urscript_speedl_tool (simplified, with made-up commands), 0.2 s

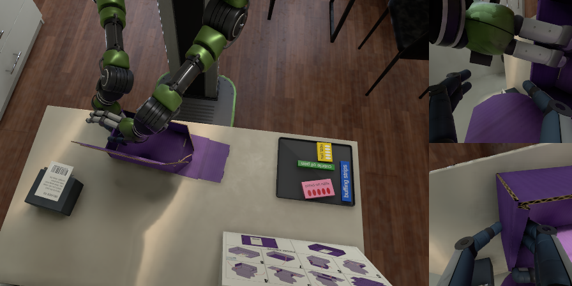R -318 1001 462, 7 93 -37, 97 -15 -21, 5, tips 0 -4 144, 12 18 145, -12 18 144. L -325 900 423, -91 38 19, 33 91 -25, 88, tips 0 48 147, 12 -58 146, -12 -58 146. Base. Camera 1034, 2 92 39, 100 -2 0

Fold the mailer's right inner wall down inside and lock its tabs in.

right: speedl(in_tool([0.000, 0.000, 0.000, 0.00, 0.00, 0.00]), a=5)
right: rq_move(255)
right: set_thumb([0.000, 0.000, 0.000])
right: set_index([0.000, 0.000, 0.000])
right: set_middle([0.000, 0.000, 0.000])
left: speedl(in_tool([0.000, 0.000, 0.000, 0.00, 0.00, 0.00]), a=5)
left: rq_move(39)
left: set_thumb([0.000, 0.025, -0.009])
left: set_index([0.000, 0.000, 0.000])
left: set_middle([0.000, 0.000, 0.000])
set_base([0.000, 0.000, 0.00])
